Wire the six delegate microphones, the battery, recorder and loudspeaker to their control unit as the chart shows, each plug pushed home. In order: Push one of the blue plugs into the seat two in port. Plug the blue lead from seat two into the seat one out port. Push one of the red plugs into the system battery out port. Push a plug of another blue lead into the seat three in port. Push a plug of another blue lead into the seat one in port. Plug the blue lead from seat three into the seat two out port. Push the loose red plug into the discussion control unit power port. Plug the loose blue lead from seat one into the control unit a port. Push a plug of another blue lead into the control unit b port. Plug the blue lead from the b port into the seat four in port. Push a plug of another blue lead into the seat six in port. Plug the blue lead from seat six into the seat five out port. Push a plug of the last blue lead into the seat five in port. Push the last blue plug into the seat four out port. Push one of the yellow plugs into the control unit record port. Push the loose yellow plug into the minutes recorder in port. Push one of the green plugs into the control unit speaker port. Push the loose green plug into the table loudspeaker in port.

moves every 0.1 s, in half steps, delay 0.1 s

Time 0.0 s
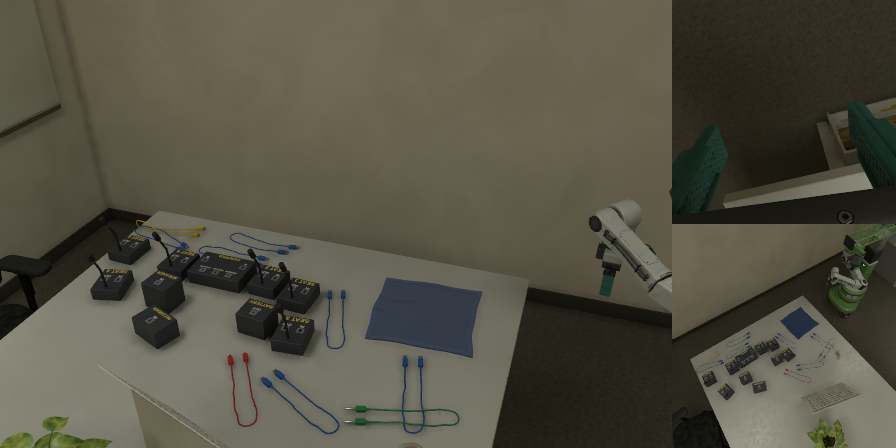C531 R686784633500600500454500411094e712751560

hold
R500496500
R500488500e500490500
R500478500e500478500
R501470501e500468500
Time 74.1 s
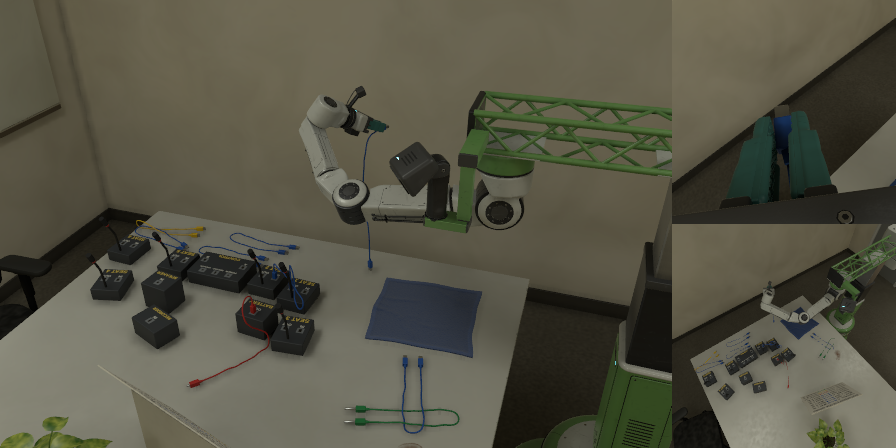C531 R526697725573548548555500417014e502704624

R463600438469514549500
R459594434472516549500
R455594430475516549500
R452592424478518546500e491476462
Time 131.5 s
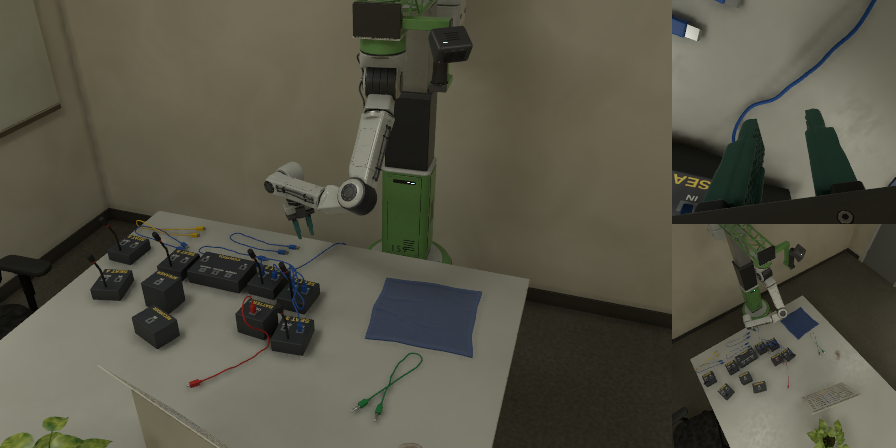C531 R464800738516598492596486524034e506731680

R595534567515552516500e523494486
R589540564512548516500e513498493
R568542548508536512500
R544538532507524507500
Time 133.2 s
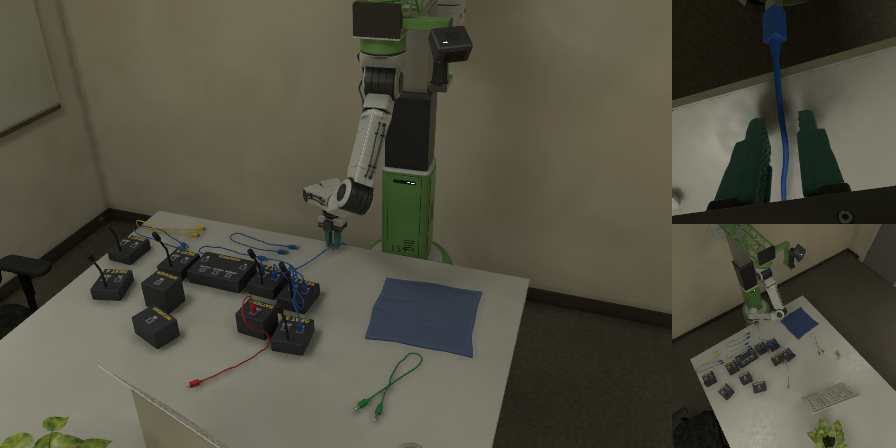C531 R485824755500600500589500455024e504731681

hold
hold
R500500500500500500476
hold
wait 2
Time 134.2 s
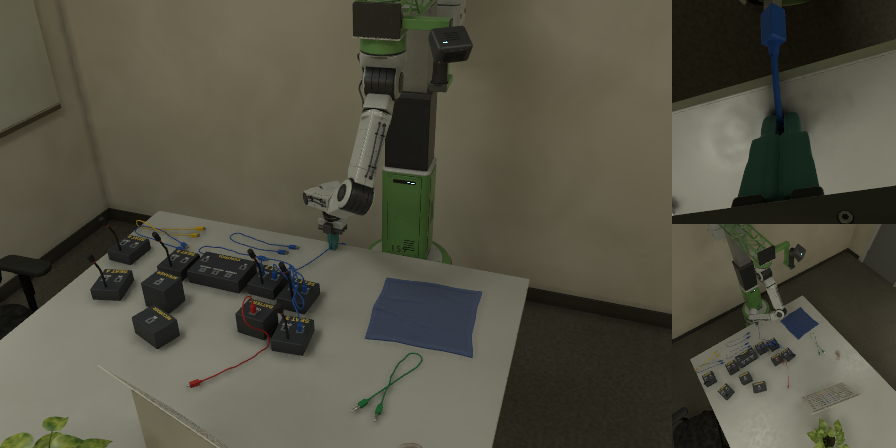C531 R485826755500600500589500455004e505732682

hold
hold
R500474500
R500446500
R500434500
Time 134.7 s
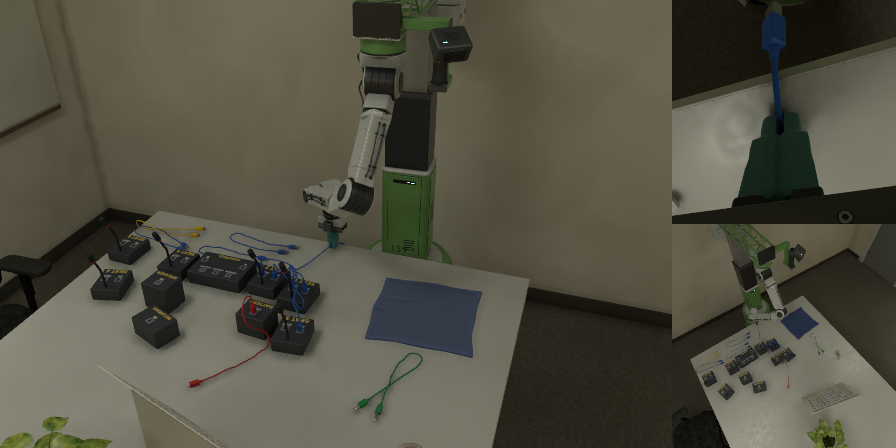C531 R485824755500600500589500455004e505731681

R501434499e492480480
R501432499e489478480
R502424493500502500500e491474476
R508408479500506500500e495462463
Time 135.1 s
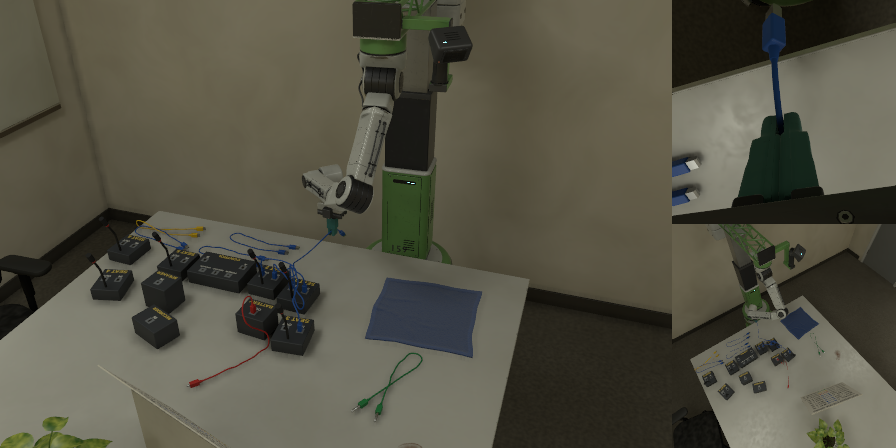C531 R485807755500600500589500455004e503727677

R515398458500512500500e498442446
R529422429499522499500e510418430
R538462403499528499500e525398419
R541510395500530500500e533398427
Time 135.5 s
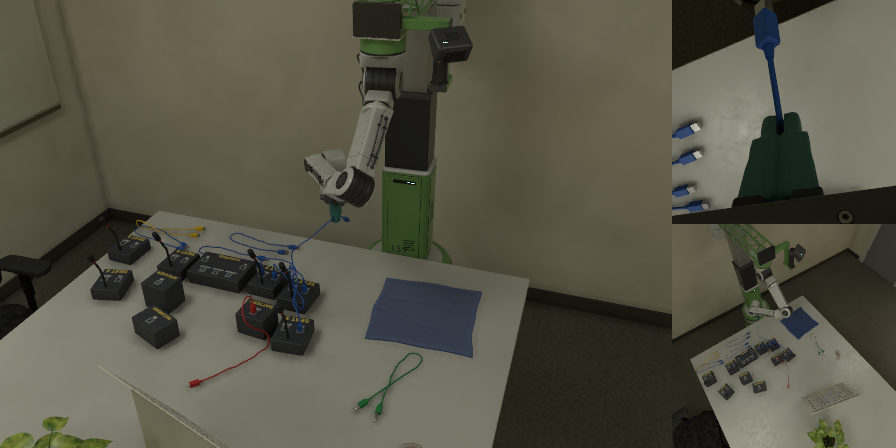C531 R489790743499600500583501444004e504715666

R539546399500530500500e532416447
R532562417501524499500e552458470
R524564436501518499500e615512490
R520564448500514500500e668552514
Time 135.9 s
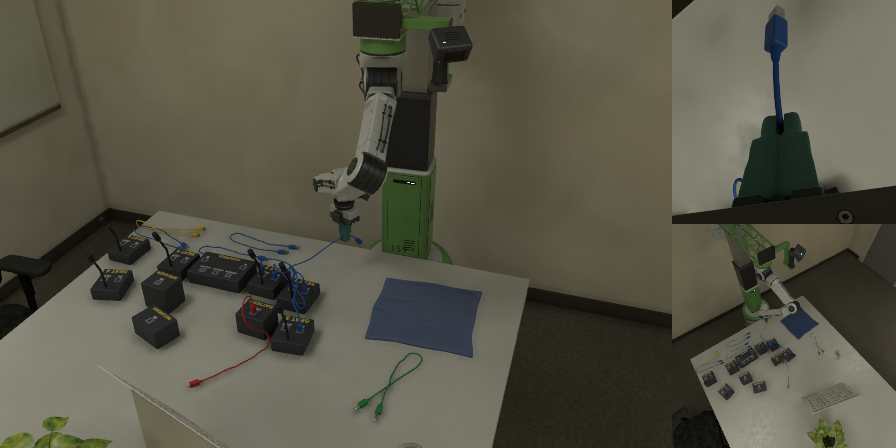C531 R497799724500600501571501429004e512699654

R520576454499514501500e686574547
R515590458499512501500e669582576
R511586468500510500500e628576585
R508572482500506500500e586564581
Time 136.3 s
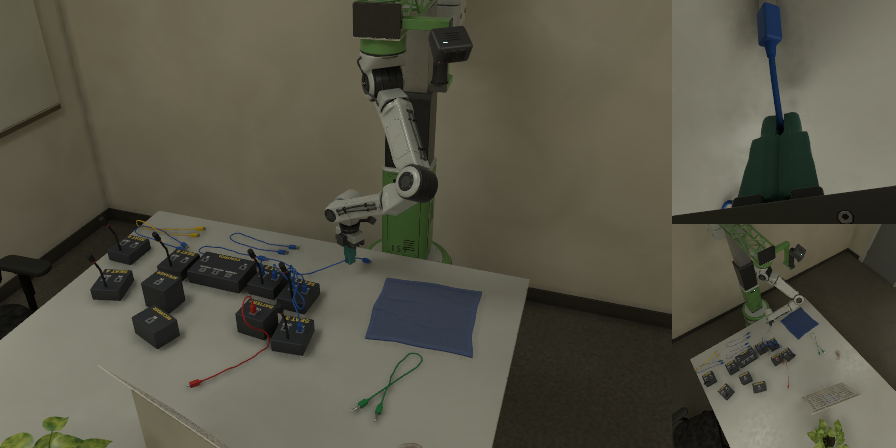C531 R500814715500600501565501424004e548712662

R503548492e548544556
R501520499e519520526
R500504500e504504507
hold
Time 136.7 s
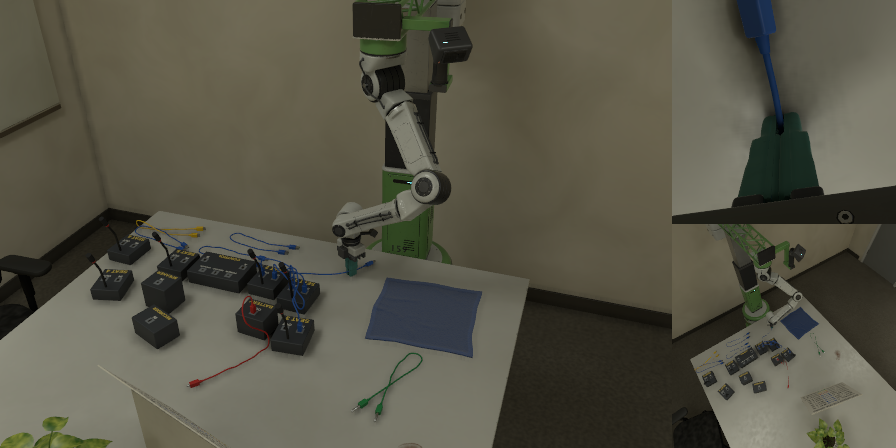C531 R501825713500600501563501422004e560722674

hold
hold
hold
hold
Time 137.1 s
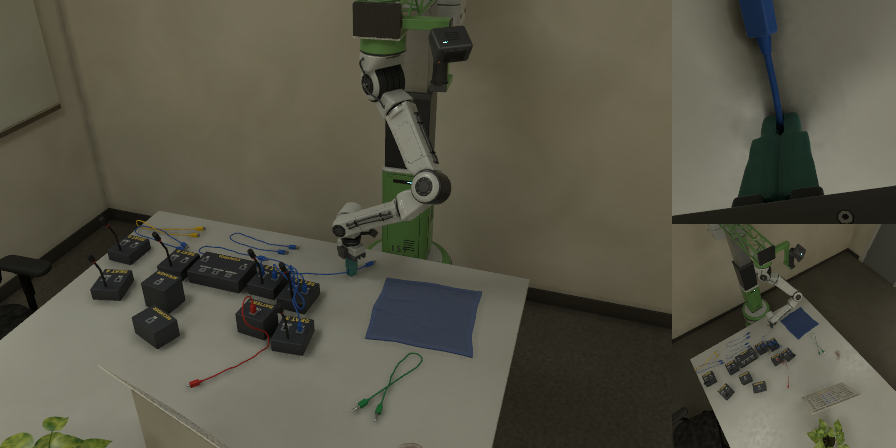C531 R501825713500600501563501422004e560722674

R500498500500500500530
hold
hold
hold
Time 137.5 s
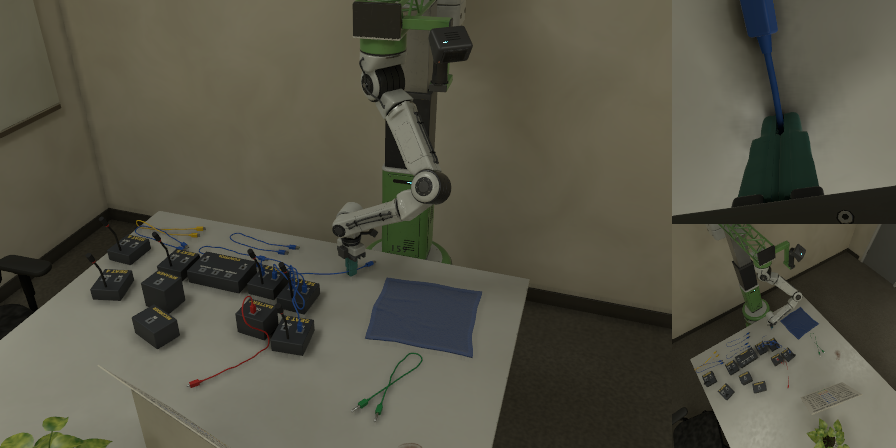C531 R501825713500600501563501422004e560721674

hold
hold
hold
hold
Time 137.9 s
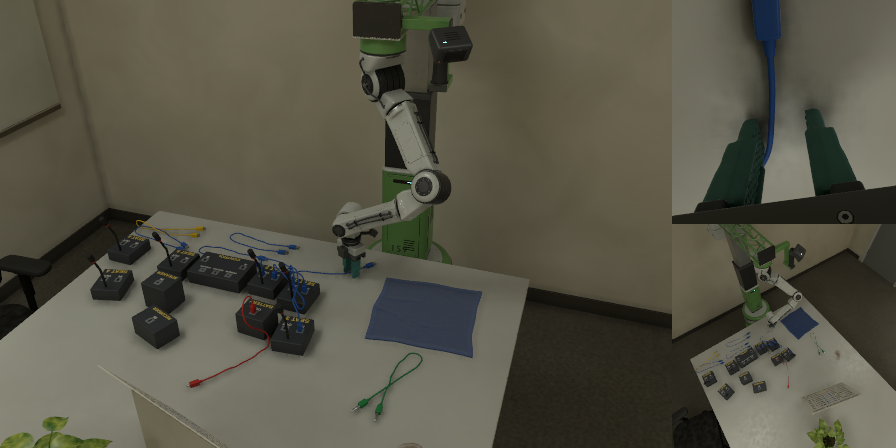C531 R501825713500600501563501422034e560721674

R500498500
R500482500
R500462500
R500444500
R499440496497502500500
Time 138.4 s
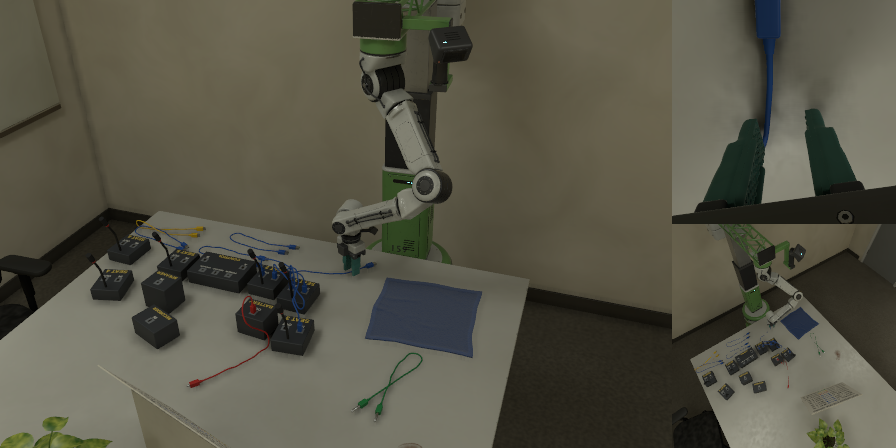C531 R501822713500600501563501422034e561720673

R498464469493514501500
R496496438487528501500
R492514405482540501500
R489514384476548501500
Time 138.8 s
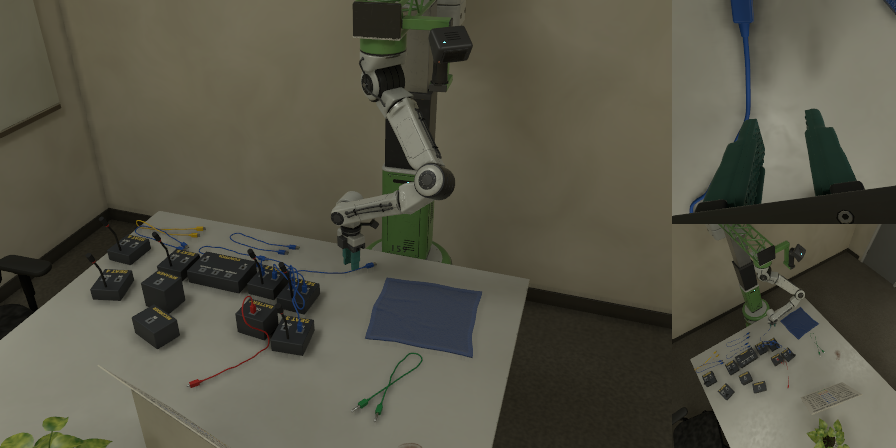C531 R501813708499600497557498418034e561714668

R486508375475552499500e452444446
R485502374473554498500e453446454
R480496375472554496500e486464477
R480490375472554494500e511480495
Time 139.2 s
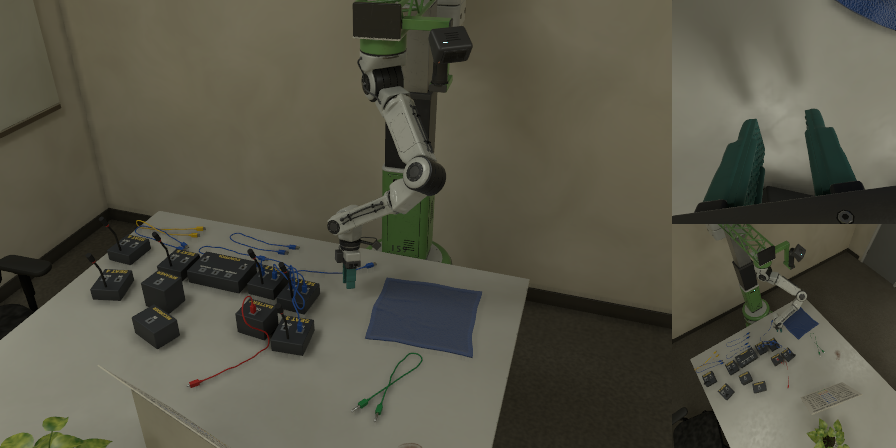C531 R498816681495598479520480404034e552703658

R479484376472552491500e523488501
R478478378471550489500e513484496
R475470381471550489500e503478492
R470464382469550488500e502478490
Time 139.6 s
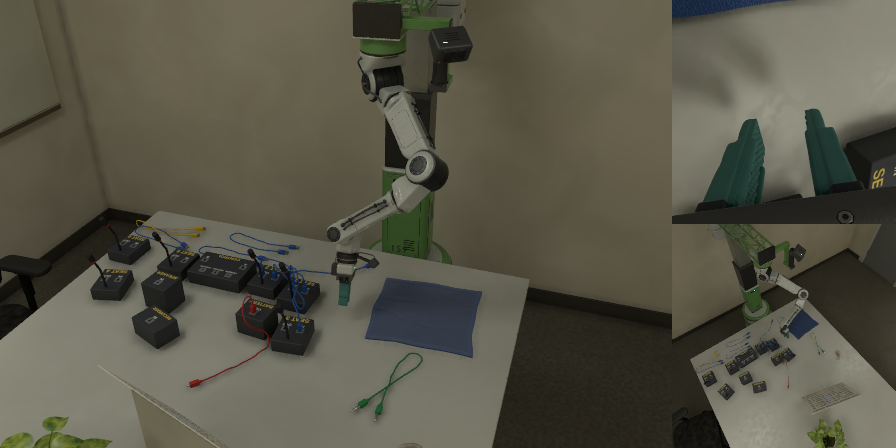C531 R493813654489592462481461410034e554699657

R469460383469550485500e490470484
R467456387471550484500e483468483
R464448390469548482500e479462481
R463446394468546481500e478466482
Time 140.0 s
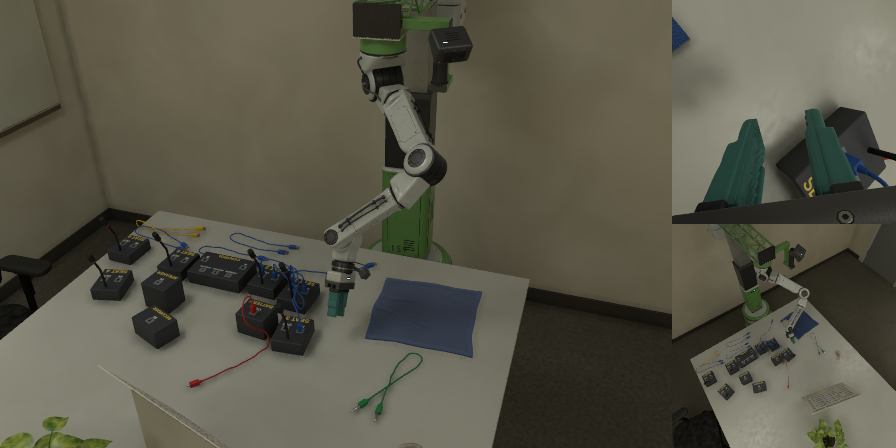C531 R486805629482584449447448434034e552692653

R459438396467546479500e475462482
R459434399467546479500e476462484
R456430404467544479500e475462485
R454426408467542477500e465454484
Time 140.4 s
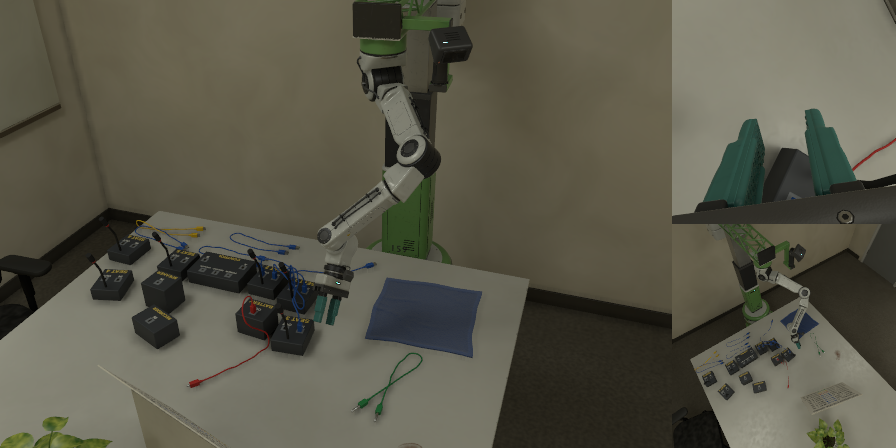C531 R478792607474573437422446470034e546684650

R454420411465542475500e471458487
R451416414464540474500
R452414418462538475500e462454489
R447408424462538475500e470458492
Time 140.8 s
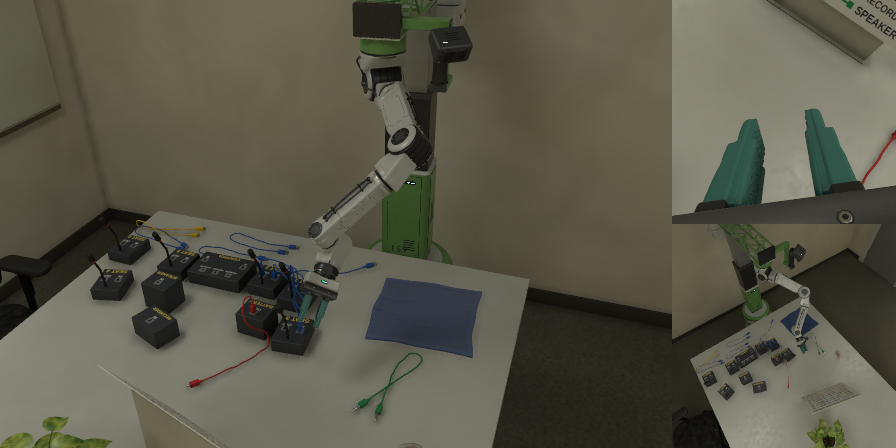C531 R468776588466562429409459508034e539675646

R449406429462536472500e463456493
R446402432461534471500e465454495
R445398436461534471500e468456498
R449402444461532471500
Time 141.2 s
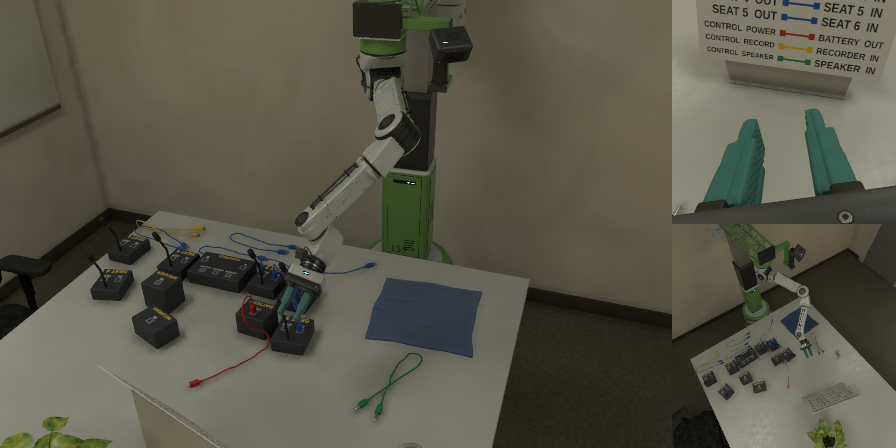C531 R456756572457549424410485541034e531665645

R456416456467526477500
R468440472476518484500e489484500
R485466484487508493500e503498500
R497488494494502497500e507502502
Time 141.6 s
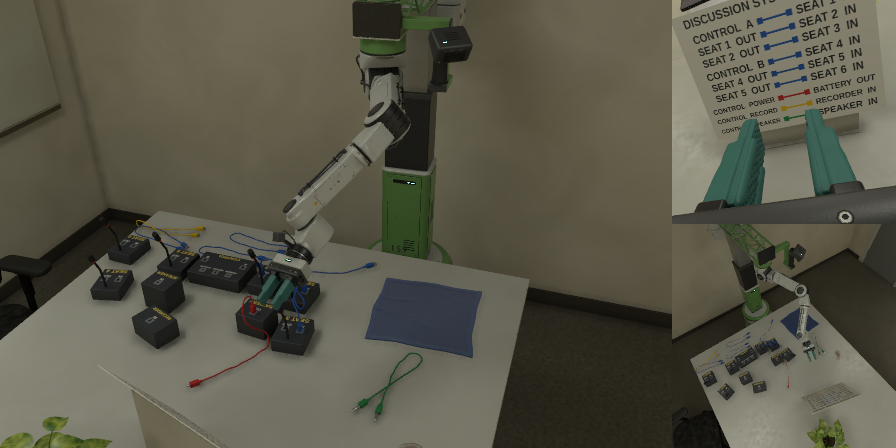C531 R447738562450539423420512558034e525658645

hold
R500500500500500500500
hold
B500498500
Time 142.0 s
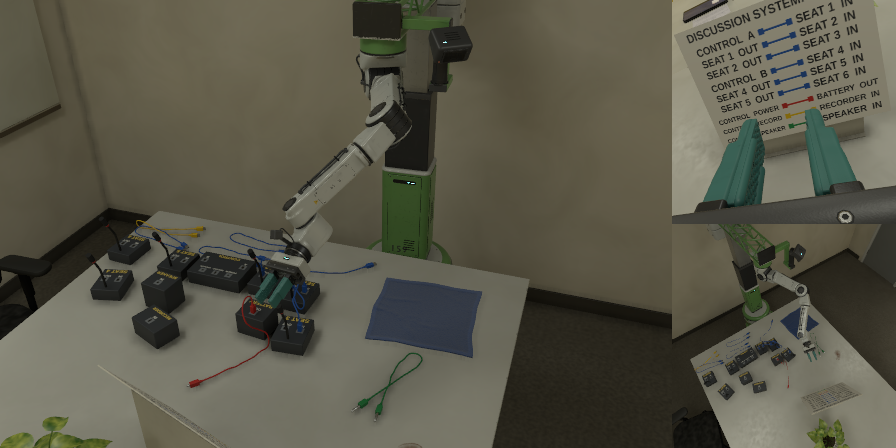C531 R447737562450538423421515559034e526658645

B502492499
B505480497
B508466495
B511455494
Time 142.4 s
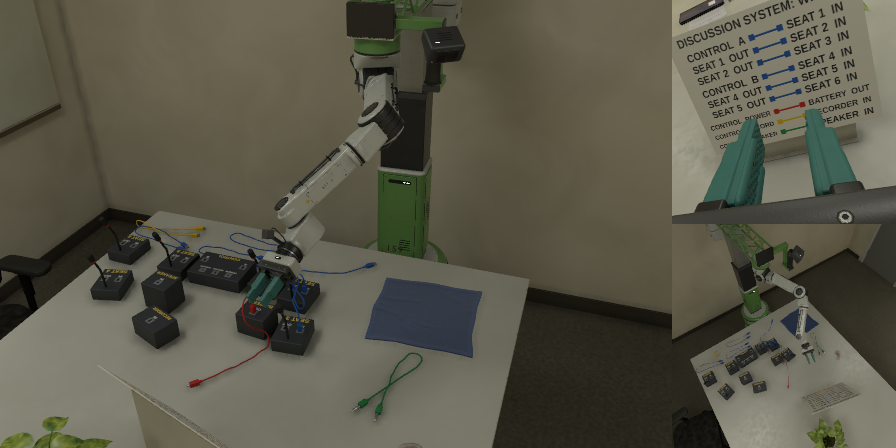C531 R438737563449538423421514559034e521658646

B512449493
B512447493
R501498501 B512447493
B511452493
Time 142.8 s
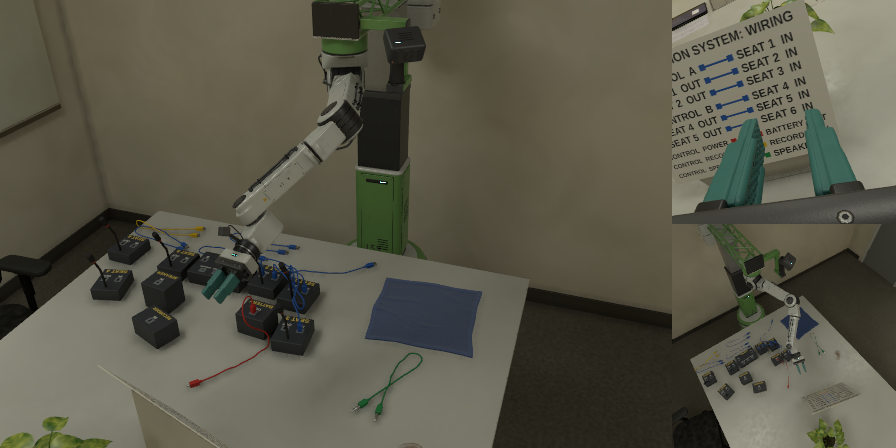C531 R413737567448538424422514561034e495658649

B509462494
B506475496
hold
hold
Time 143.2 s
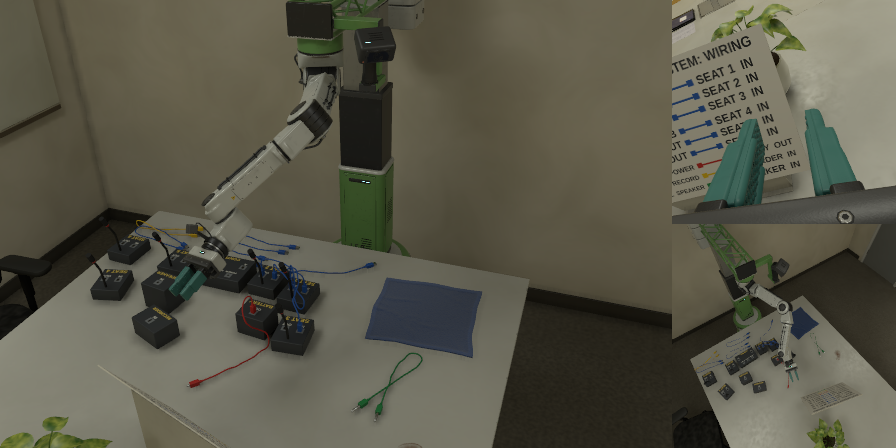C531 R392737571447538425423515562034e475658651

hold
hold
hold
hold
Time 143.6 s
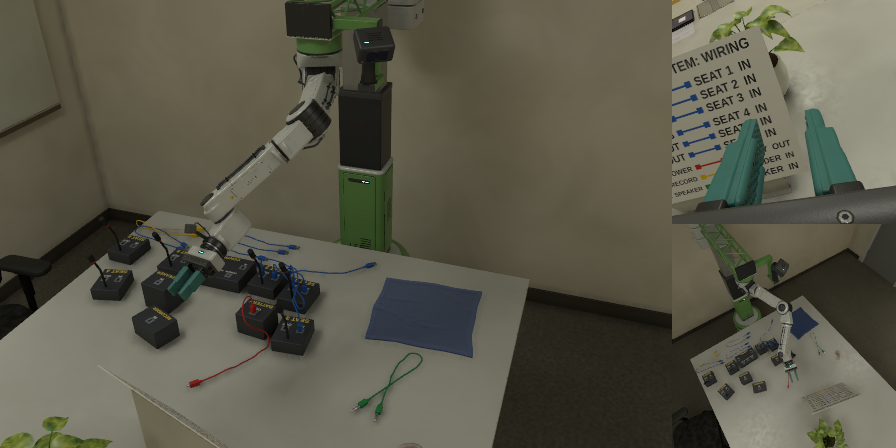C531 R391737572446538425423515562034e474658651

hold
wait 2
R500506500e497506500
R500516500e500518500
R500528500e501532499
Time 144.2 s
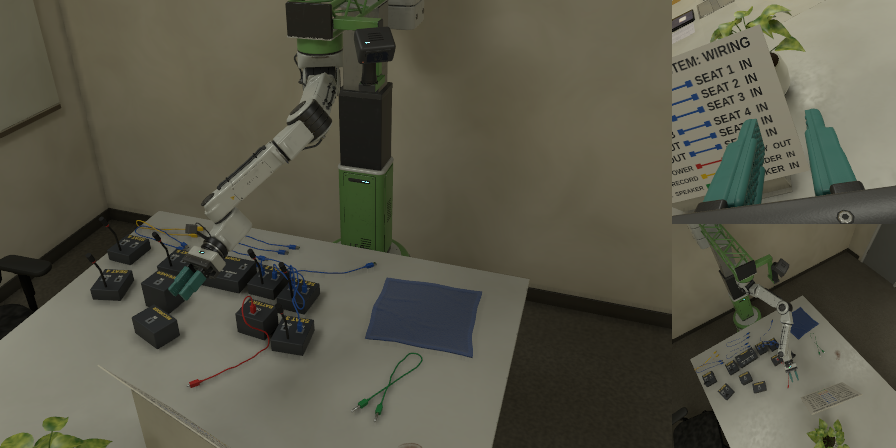C531 R392737572446538425423514562034e474658651

R500538500e501538501
R500550500e499548501
R500558503e499556501
R501552501e501554499
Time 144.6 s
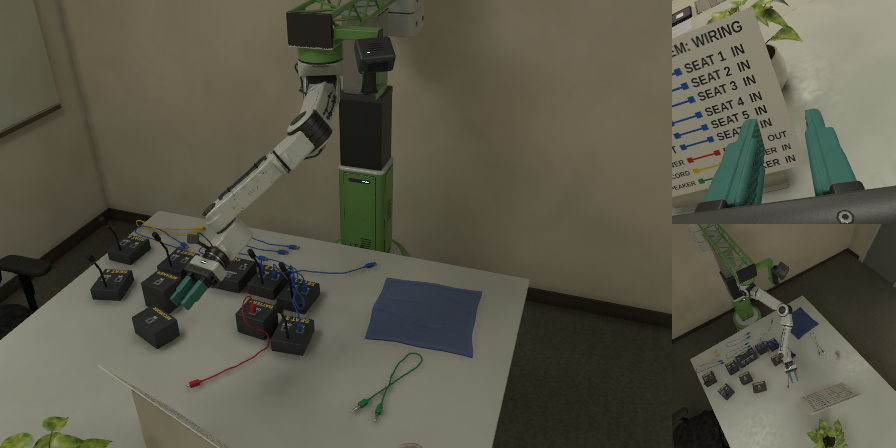C531 R392746572446538425423514562034e474667651

R500544500e500546500
R500540500e500542500
R500540500e500542500
R500544500e500546500
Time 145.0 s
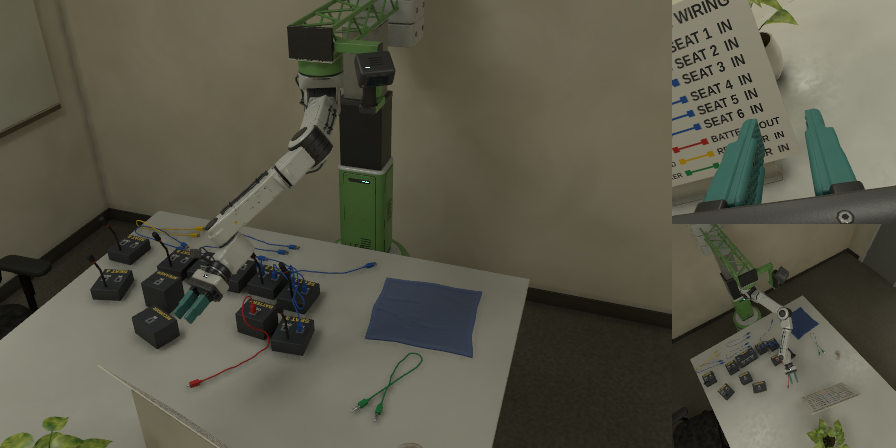C531 R392756572446538425423515562034e474677651

R500544500e501546501
R500544503e500544500
R501546501e500546500
R500546500e499548499
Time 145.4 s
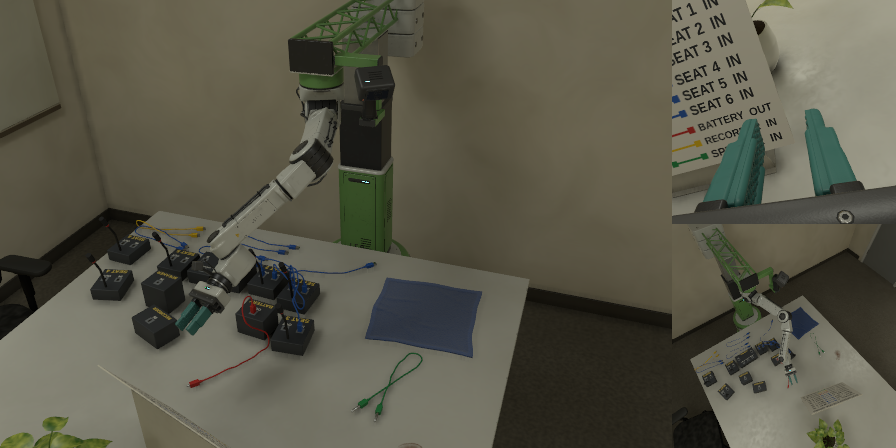C531 R392766572446538425423514562034e475687651

R500544500e499544501
R500538500e500540500
R500530500e503534500
R500518500e503522500
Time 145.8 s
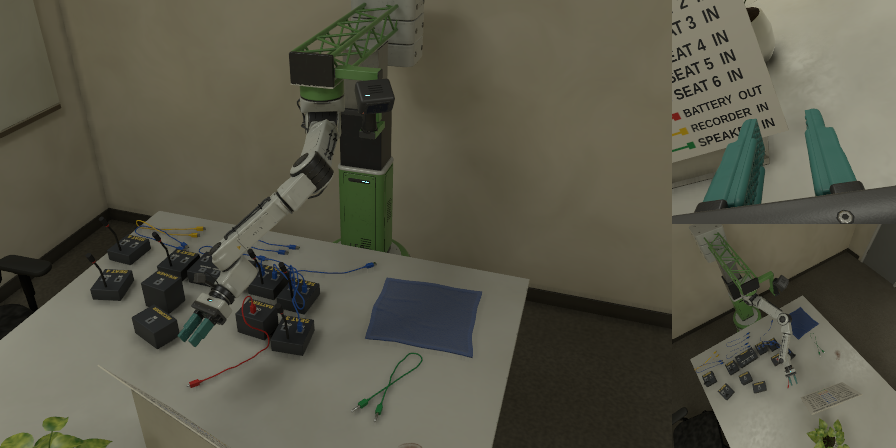C531 R392775572446538425423515562034e474696651

R500508500e497508500
Re500500503
hold
hold
